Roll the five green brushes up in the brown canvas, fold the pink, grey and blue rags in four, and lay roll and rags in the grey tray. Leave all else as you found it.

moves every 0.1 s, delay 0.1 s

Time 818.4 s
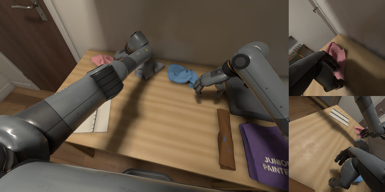C555 R573620335525597493407526527053t517512624i527581625m506581625r484581621e614591255 L469641405497600500597503477035t517479623i526428625m506427625r485427621e473574312 E508555

L500502500
hold
hold
hold
L500502500
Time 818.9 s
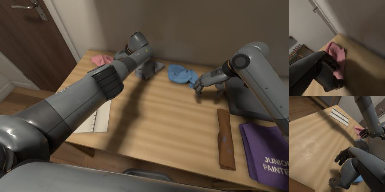C555 R573620335525597493407526527053t517512624i527581625m506581625r484581621e614591255 L469642405497600501597503477035t517479623i526428625m506427625r485427621e474574312 E508555

hold
hold
hold
hold
hold
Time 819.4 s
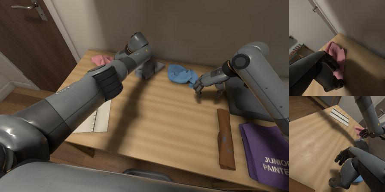C555 R573620335525597493407526527053t517512624i527581625m506581625r484581621e614591255 L469642405498600501597503477035t517479623i526428625m506427625r485427621e473574313 E508555

L500502500
L500503500t500500501
hold
L499503500
hold
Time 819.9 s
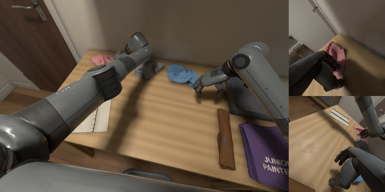C555 R573620335525597493407526527053t517512624i527581625m506581625r484581621e614591255 L469642406498600501597502477035t517479624i526428625m506427625r485427621e472574313 E508555

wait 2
Lt500496500i500501500m500502500r500502500
Lt500493500i500505500m500505500r501506500
Lm500505500
Lt500493499i500505500m500506500r501506500
Lt501493499i500505500m500506500r501506500
